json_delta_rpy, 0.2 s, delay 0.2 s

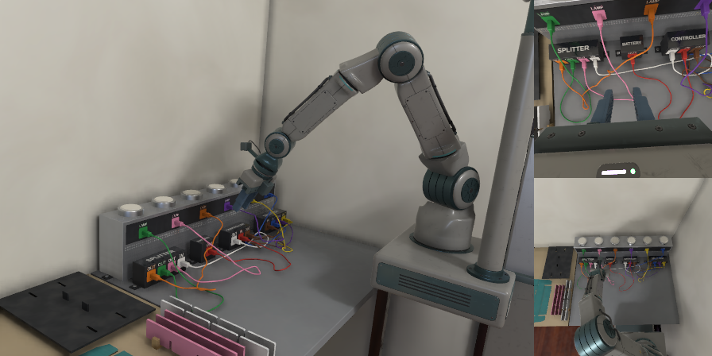R 554 251 217, 49 1 -87, 1 -100 -1, 30. Camera -154 1229 573, 53 -82 -22, -83 -55 8

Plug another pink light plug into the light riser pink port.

{"arm": {"position": {"x": -33.3, "y": -9.4, "z": 8.2}}}
